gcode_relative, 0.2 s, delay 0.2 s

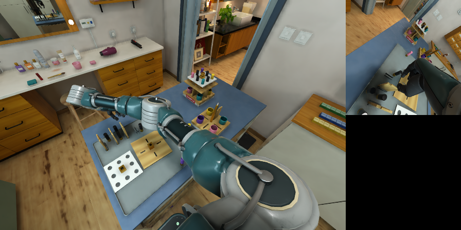R 680 -121 171, -10 0 -100, -1 -100 0, 10, tips 15 29 124, 15 65 126, 6 43 74, -10 41 66, -22 39 60. Base. Head -39 48. Camera 160 -50 713, 50 -42 -76, -63 -78 2

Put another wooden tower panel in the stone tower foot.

G91 G1 X0.3 Y-0.6 Z-4.0 A-0.2 B0.0 C-0.1 S9.8
